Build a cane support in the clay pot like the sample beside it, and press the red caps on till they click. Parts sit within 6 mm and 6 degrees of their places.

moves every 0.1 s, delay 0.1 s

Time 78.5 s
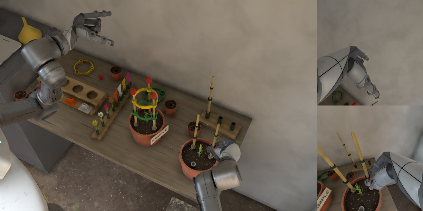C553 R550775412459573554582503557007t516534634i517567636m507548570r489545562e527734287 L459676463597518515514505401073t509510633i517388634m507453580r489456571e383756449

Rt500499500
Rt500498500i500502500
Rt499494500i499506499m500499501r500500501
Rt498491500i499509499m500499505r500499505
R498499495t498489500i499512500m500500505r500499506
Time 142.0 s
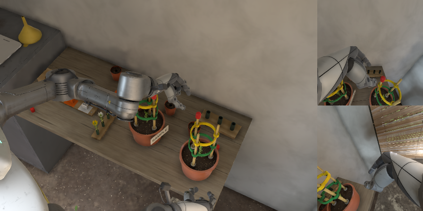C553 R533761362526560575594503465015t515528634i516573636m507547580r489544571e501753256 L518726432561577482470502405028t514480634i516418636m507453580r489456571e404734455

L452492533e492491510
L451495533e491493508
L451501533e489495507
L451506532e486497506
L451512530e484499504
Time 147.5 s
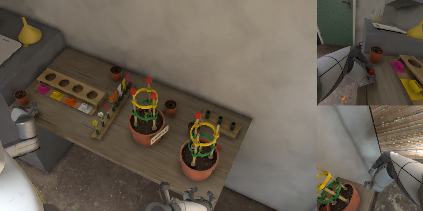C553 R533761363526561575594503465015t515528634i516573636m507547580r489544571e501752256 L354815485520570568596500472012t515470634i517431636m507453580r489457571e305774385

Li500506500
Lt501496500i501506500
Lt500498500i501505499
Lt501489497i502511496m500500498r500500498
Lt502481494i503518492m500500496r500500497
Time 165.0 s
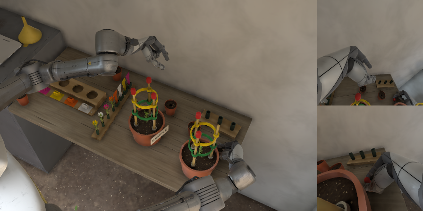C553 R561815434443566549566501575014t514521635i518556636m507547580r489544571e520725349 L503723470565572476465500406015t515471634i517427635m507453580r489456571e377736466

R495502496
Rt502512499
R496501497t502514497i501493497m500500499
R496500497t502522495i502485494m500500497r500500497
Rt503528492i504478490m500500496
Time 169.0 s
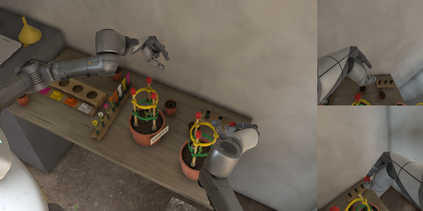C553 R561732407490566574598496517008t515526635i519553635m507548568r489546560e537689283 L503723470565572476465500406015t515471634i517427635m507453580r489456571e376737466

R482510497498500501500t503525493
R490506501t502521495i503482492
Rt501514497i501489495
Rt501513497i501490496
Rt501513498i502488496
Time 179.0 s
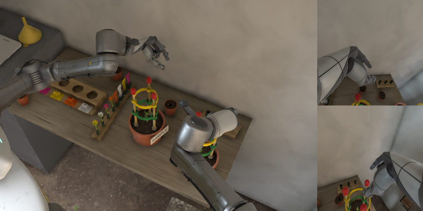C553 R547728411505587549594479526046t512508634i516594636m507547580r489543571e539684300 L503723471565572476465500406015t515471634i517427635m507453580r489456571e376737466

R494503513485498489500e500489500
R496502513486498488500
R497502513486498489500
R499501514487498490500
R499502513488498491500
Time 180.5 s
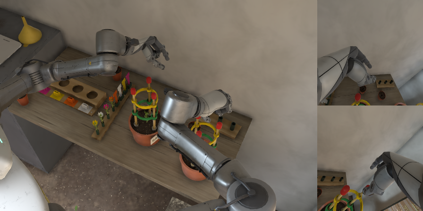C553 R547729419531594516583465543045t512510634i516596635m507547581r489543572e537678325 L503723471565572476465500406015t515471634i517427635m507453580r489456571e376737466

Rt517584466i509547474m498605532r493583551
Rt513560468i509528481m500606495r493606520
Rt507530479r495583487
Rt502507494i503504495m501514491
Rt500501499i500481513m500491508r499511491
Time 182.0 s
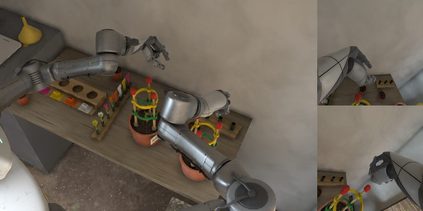C553 R547729419531594516583465543000t526574599i525567613m506543574r490541564e537678325 L503723471565572476465500406015t515471634i517427635m507453580r489456571e376737466

R499531502t499497508e507516472
R499532502i498480461m500500497e507518472
R499529501t499498508
R498524501t499499507i498482462m500500498
R499519502t499500506
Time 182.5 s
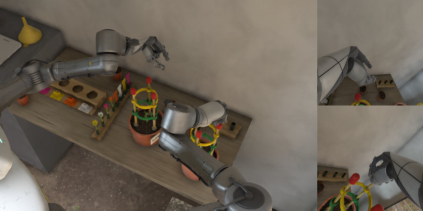C553 R548744419531594516584466543000t525570599i524564613m506543570r490541563e537686325 L503723471565572476465500406015t515471634i517427635m507453580r489456571e376737466

R499518502t499499507
R500519501499500501500t499499506i498484463
R501524502t499498507
R502524502t499499506r500499502
R503524502i498486464
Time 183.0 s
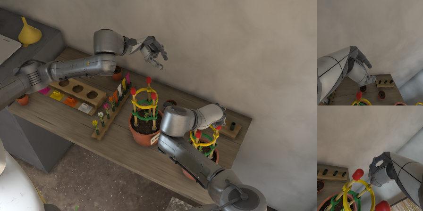C553 R547746419532593515583465543000t525568598i524562612m506543568r489542561e537689326 L502722470565572476465501406015t515471634i517427635m507453580r489456571e376737466

Rt499497508
Rt499499506i499488465r500499503
hold
Rt499496509r500498504
Rt499500506i499489466
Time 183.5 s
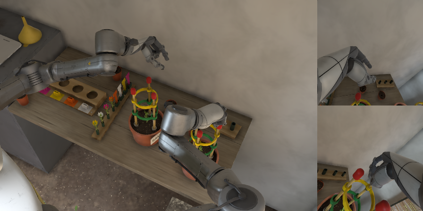C553 R548747420532594514583465544000t525566597i524560611m506544569r489542561e537689326 L503723470565572476465500406015t515471634i517427635m507453580r489456571e378737465

Rt499497509
R500525500t499500506i499490467r500498504
R502526500
Rt499500506i499491468e506510470
Ri499491468r500498504
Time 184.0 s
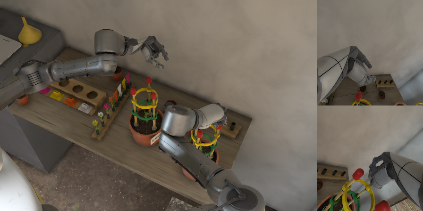C553 R548747419533594514583465544000t525565596i524560610m506544569r489541562e537689326 L502722470565572476465501406015t515471634i517427635m507453580r489456571e378737465

hold
R501527501
R500524501r500498504
R498516501m500499501
R497505501t499500509e507498471
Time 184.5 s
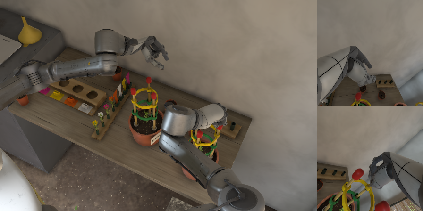C553 R548747419532594513583465544000t525565595i524560609m506544569r489540563e537689326 L503723470565572476465500406015t515471634i517427635m507453580r489456571e378737466

R496490501e507490468
R492478500e507485467
R479473494t499500509m500500499r500501499e506486467
R465477487r500502498e506488467
R457488483r500502497e505496469
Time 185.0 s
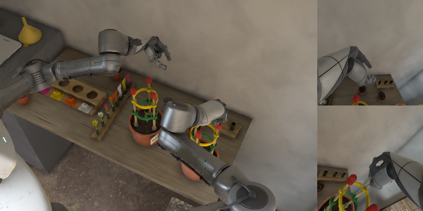C553 R545739417530594515584466543000t525566595i524560609m506543569r489539566e537683325 L505723471565572476465500406015t515471634i517427635m507453580r489456571e377736466

R459496485t499498508e506501469
R468507490t499499507e506507470
R481514495t499500509e506509469
R492520498e508509466
R498522500e507509466
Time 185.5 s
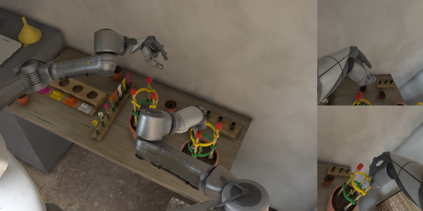C553 R529739411531594516583466543000t525566595i524560609m506543569r489541563e537685327 L502722471565572476465500406015t515471634i517427635m507453580r489456571e376737466

R500521501t499499508e508508466
R498519501t499499510
R497517501t499499508
R497517501t499499509
R498523501t499499508m500500501
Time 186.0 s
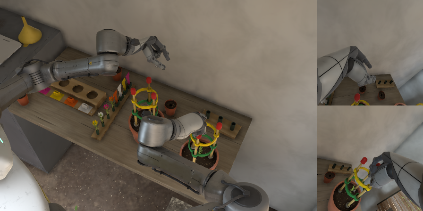C553 R530746410531594516583465543000t525566595i524560609m506543568r489541562e537689327 L503722470565572476465500406015t515471634i517427635m507453580r489456571e376737466

R501527502t498496511r500499502
R502528502
Rt499500508m500500502
Rt499500510
Rt499500510r501498503
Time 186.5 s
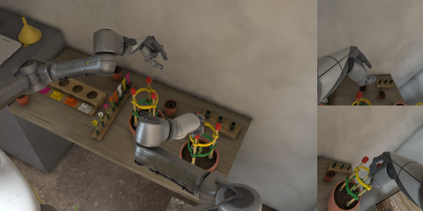C553 R529747410532594514583465544000t525565595i524560609m506544568r489542561e536691327 L502722470565572476465500406015t515471634i517427635m507453580r489456571e377737465

Rt499498511
hold
R502527501m500499503
R501522501t499499508
R500513501t499498508r500497504e507501466
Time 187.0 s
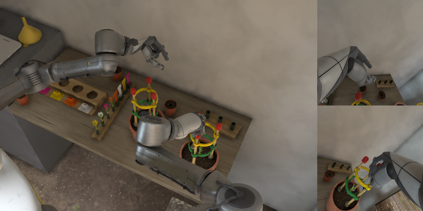C553 R529747410532594513583465544000t525566595i524561609m506544568r490542561e536691327 L503723470565572476465500406015t515471634i517427635m507453580r489456571e378737465

R499501502t499500510m500499503r500497504e508493465
R499486503t499500508r500497504e509484463
R497476509
R495473521t498496511m500501500r500501499
R493481533t499498511m500501499r500502498
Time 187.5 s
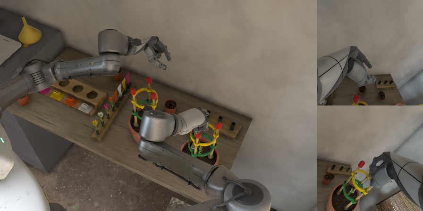C553 R531741412530594515584467543000t525566594i524560609m506543570r490538566e537686328 L505723471565572476465500406015t515471634i517427635m507453580r489456571e377736466

R494491540t499498509r500502498
R497500538t499500508m500500499e503500493
R500509529t499500510
R502515518t499499508
R503520509t499499510
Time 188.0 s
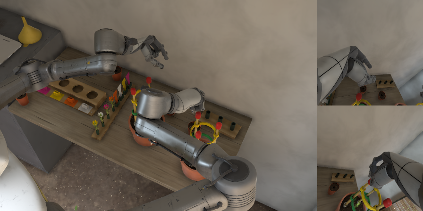C553 R529738429530594515584466543000t525566594i524561609m506543569r490541564e532684341 L502722471565572476465501406015t515471634i517427635m507453580r489456571e376736465

R502520504t499499508
R500520501t499500510
R499518501t499499508
R499517501t498496511
R500519501t499499510e512506469
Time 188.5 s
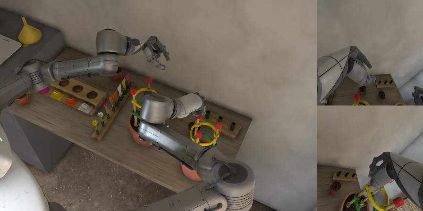C553 R531746430530594515584466543000t525566594i524560608m506544569r490541563e531690342 L504723470565572476465500406015t515471634i517427635m507453580r489456571e376736465

R502525501t499499508
R504527502t499500510
R505527502t499499508
Rt498496511r500499502
Rt499499510m500499502
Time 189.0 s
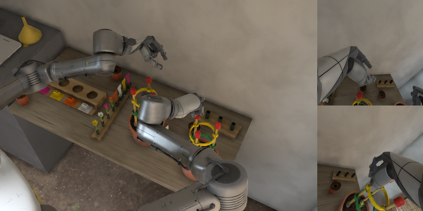C553 R530747430532594514583465544000t525566594i524560608m506544568r489542561e531691342 L501722470565572476465501406015t515471634i517427635m507453580r489456571e377737466

Rt499499508
Rt499500510r499498503
Rt499499508m499499503
Rt498496511
hold
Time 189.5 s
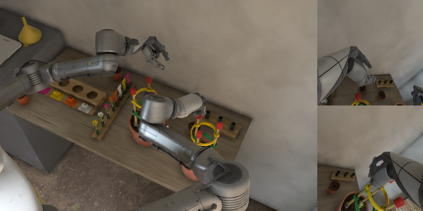C553 R532747430532594514583465544000t525566594i524561609m506544567r488542561e531691342 L503723470565572476465500406015t515471634i517427635m507453580r489456571e378737465

R499521501t499500508m500499504r501497503
R497511501t499500510
R497497502r501497503
R497480502e513484468
R498466495504500499500r500499501
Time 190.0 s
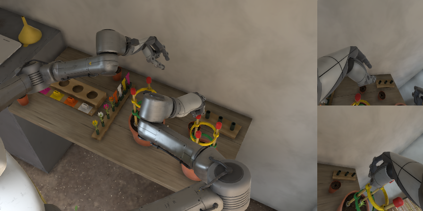C553 R531746430530594514584467544000t525566594i524561609m506543571r489539565e531690342 L504723471565572476465500406015t515471634i517427635m507453580r489456571e378737465

R499462481506500497500m500500499r500502499
R501471466509500495500r500502498
R506481455511500493500m500501498e521497417
R511491450512500492500t499497511e519501407
R515496450512501493500t499499508e515503402
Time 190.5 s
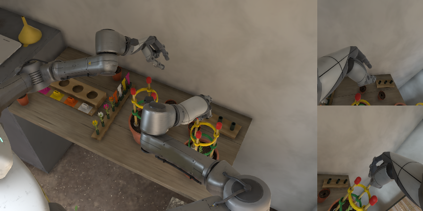C553 R535730415538589527580454538000t525566594i524561609m506543569r489540563e536683329 L503722470565572476465501406015t515471634i517427635m507453580r489456571e376737466

R516497451512501493500t498496511e508503402
R516497452512500493500t499499510e500499402
R512498458510500493500t499499508
R507498467508500494500t498496511
R503499480506501496500t499499510
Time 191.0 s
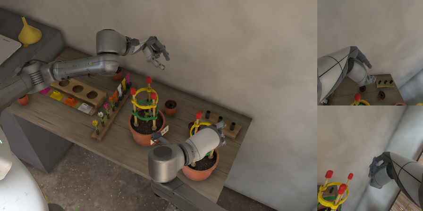C553 R543727393547577543574439528000t525566594i524561608m506544569r489540563e539686298 L504723470565572476465500406015t515471634i517427635m507453580r489456571e376737466

R500500492t499499509
Rt499500510
Rt499498511
Rt499499509
Rt498496511
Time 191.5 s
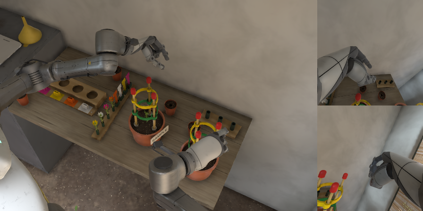C553 R544726387549573547572435525000t525566594i524561608m506544569r489540563e539686291 L503723471565572476465500406015t515471634i517427635m507453580r489456571e376737466

Rt499499510
Rt499498511i499487478m500499501
Rt496489520i499488496m500498513r500498505
Rt490459535i500505523m500510543r499499529
Rt486435536i502539529m500545562r498521559
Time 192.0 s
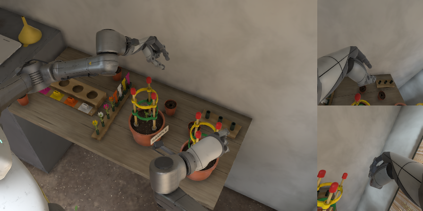C553 R544726387549573547572435525000t525566595i523561609m506542571r490540564e539686291 L503723471565572476465500406015t515471634i517427635m507453580r489456571e376737466

R497501503t485426526i503553517m501568551r498559561
Rt491449506m501559524r500566539
Rt496476498i501519495r501547511
Rt499492499m500511499r501521499
Rt500498500r500513498
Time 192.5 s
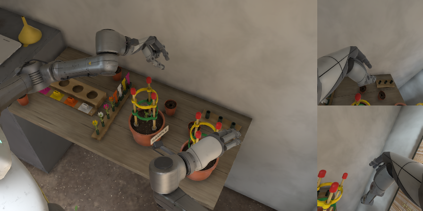C553 R544726387549573547572435525102t509490631i525608636m506609636r488600633e539686291 L503723471565572476465500406015t515471634i517427635m507453580r489456571e376737466

Rt500500502r500509499
Rt500501502i500504499
hold
hold
Rt500501500
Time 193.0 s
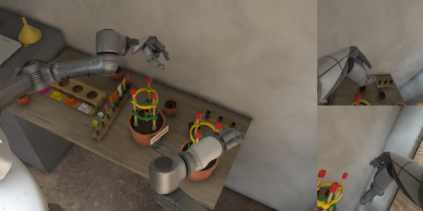C553 R544726387549573547572435525104t509488632i525612635m506613635r489613631e539687291 L503723471565572476465500406015t515471634i517427635m507453580r489456571e376737466

hold
hold
Rt500501501i499500500
hold
hold
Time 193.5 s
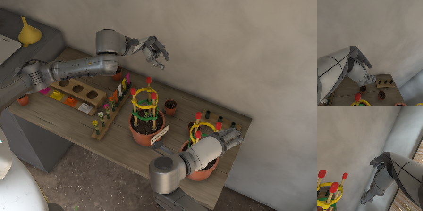C553 R544726387549573547572435525104t509489633i525612635m506613635r489613631e539687291 L503723471565572476465500406015t515471634i517427635m507453580r489456571e376737466

hold
hold
hold
hold
hold
